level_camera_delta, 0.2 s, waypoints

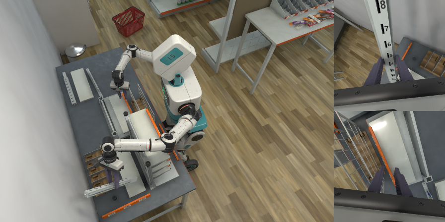R -349 1481 1084, 0 100 0, -100 0 10, 30. L -294 1278 360, 0 87 -50, -87 25 43, 37. Base. Camera 1709, -1 84 54, 100 1 0

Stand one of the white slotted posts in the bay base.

R501500502500501500500 L501498502499501500463 B481501445
